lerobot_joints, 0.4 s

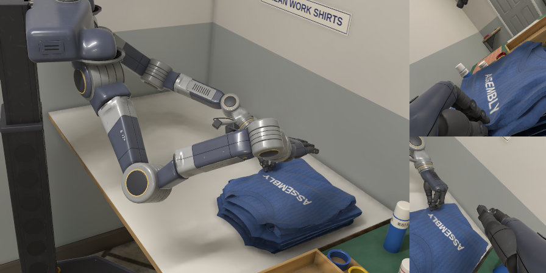R joints 70 59 -34 71 82 -94 -55, 494 -463 1047, 20 16 -97, 76 59 26, 30, tips 55 104 74, 27 144 97, 4 154 102, -18 145 97, -39 123 85. L joints -4 57 -66 45 98 -27 -54, 594 -200 887, 18 -42 -89, -36 82 -45, 0, tips 14 -40 126, 25 -50 126, 7 -52 127, -10 -41 57, -22 -41 52. Torso joints 606. Base. Camera -52 -1373 1692, 30 83 -47, 95 -31 7
{"right_j1.pos": 70.2, "right_j2.pos": 58.5, "right_j3.pos": -34.0, "right_j4.pos": 71.0, "right_j5.pos": 81.6, "right_j6.pos": -94.5, "right_j7.pos": -55.2, "right_grip.pos": 31, "right_thumb_x.pos": 55.5, "right_thumb_y.pos": 103.6, "right_thumb_z.pos": 74.4, "right_index_x.pos": 26.5, "right_index_y.pos": 143.8, "right_index_z.pos": 96.7, "right_middle_x.pos": 4.3, "right_middle_y.pos": 153.5, "right_middle_z.pos": 102.1, "right_ring_x.pos": -17.5, "right_ring_y.pos": 145.2, "right_ring_z.pos": 97.4, "right_little_x.pos": -39.5, "right_little_y.pos": 122.8, "right_little_z.pos": 85.0, "left_j1.pos": -4.4, "left_j2.pos": 56.8, "left_j3.pos": -66.4, "left_j4.pos": 44.6, "left_j5.pos": 98.5, "left_j6.pos": -26.6, "left_j7.pos": -54.0, "left_grip.pos": 0, "left_thumb_x.pos": 14.0, "left_thumb_y.pos": -39.5, "left_thumb_z.pos": 126.2, "left_index_x.pos": 24.9, "left_index_y.pos": -49.7, "left_index_z.pos": 125.6, "left_middle_x.pos": 6.5, "left_middle_y.pos": -52.3, "left_middle_z.pos": 127.3, "left_ring_x.pos": -9.6, "left_ring_y.pos": -40.9, "left_ring_z.pos": 57.2, "left_little_x.pos": -21.6, "left_little_y.pos": -41.1, "left_little_z.pos": 51.7, "t1.pos": 606.1, "forward.pos": 0.0, "left.pos": 0.0, "turn_left.pos": 0.0}

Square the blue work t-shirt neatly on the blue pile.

{"right_j1.pos": 70.2, "right_j2.pos": 58.5, "right_j3.pos": -34.0, "right_j4.pos": 71.0, "right_j5.pos": 81.6, "right_j6.pos": -94.5, "right_j7.pos": -55.1, "right_grip.pos": 31, "right_thumb_x.pos": 54.7, "right_thumb_y.pos": 103.7, "right_thumb_z.pos": 74.2, "right_index_x.pos": 26.5, "right_index_y.pos": 143.7, "right_index_z.pos": 96.7, "right_middle_x.pos": 4.3, "right_middle_y.pos": 152.7, "right_middle_z.pos": 101.9, "right_ring_x.pos": -17.4, "right_ring_y.pos": 145.2, "right_ring_z.pos": 97.5, "right_little_x.pos": -39.4, "right_little_y.pos": 122.7, "right_little_z.pos": 85.2, "left_j1.pos": -3.2, "left_j2.pos": 56.4, "left_j3.pos": -66.8, "left_j4.pos": 45.9, "left_j5.pos": 97.8, "left_j6.pos": -26.8, "left_j7.pos": -53.4, "left_grip.pos": 0, "left_thumb_x.pos": 20.4, "left_thumb_y.pos": -85.7, "left_thumb_z.pos": 101.3, "left_index_x.pos": 16.8, "left_index_y.pos": -28.6, "left_index_z.pos": 114.5, "left_middle_x.pos": 3.9, "left_middle_y.pos": -30.0, "left_middle_z.pos": 113.3, "left_ring_x.pos": -10.6, "left_ring_y.pos": -42.1, "left_ring_z.pos": 56.0, "left_little_x.pos": -21.6, "left_little_y.pos": -42.1, "left_little_z.pos": 50.7, "t1.pos": 606.2, "forward.pos": 0.0, "left.pos": 0.0, "turn_left.pos": 0.0}
